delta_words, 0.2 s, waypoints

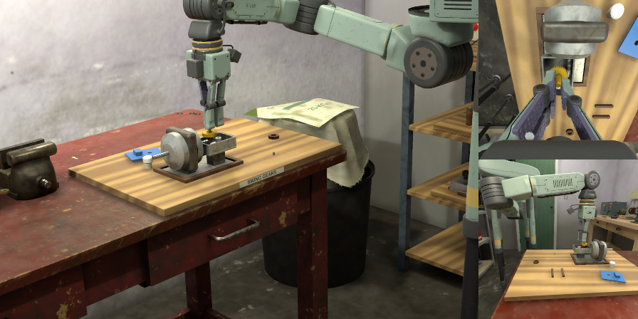R -79 465 1610, 0 100 0, -68 0 73, 6. Base. Camera 588, -1 33 94, 100 4 0

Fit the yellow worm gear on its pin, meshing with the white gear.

R down 10 close 6 B500500500
